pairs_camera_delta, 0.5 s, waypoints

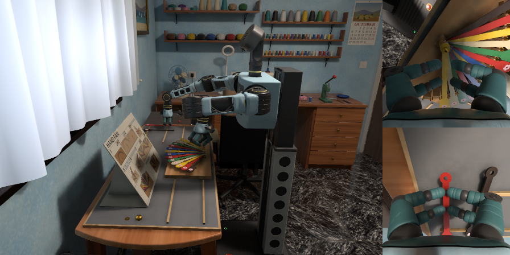R -164 -4 1977, -1 95 32, -4 32 -95, 1, tips 19 -9 108, 19 8 108, -19 9 108, -19 -9 108. L 43 103 1488, -11 96 24, -77 6 -63, 13, tips 19 15 109, 19 -15 109, -19 -15 109, -19 15 109. Base. Camera 662, 1 -95 -32

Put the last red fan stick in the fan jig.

R: position x=+44 y=-9 z=-109 rotation rx=-1.7 ry=+11.3 rz=+4.0 grip=-1 thumb thumb_x=+0 thumb_y=+2 thumb_z=-1 index index_x=+0 index_y=-3 index_z=-2 middle middle_x=+0 middle_y=-3 middle_z=-2 ring ring_x=+0 ring_y=+4 ring_z=-2 | L: position x=-5 y=-5 z=-114 rotation rx=+1.8 ry=-14.2 rz=-6.6 grip=+1 thumb thumb_x=+0 thumb_y=+0 thumb_z=+0 index index_x=+0 index_y=+0 index_z=+0 middle middle_x=+0 middle_y=+0 middle_z=+0 ring ring_x=+0 ring_y=+0 ring_z=+0 | base forward=+0 left=+0 turn_left=+0.0
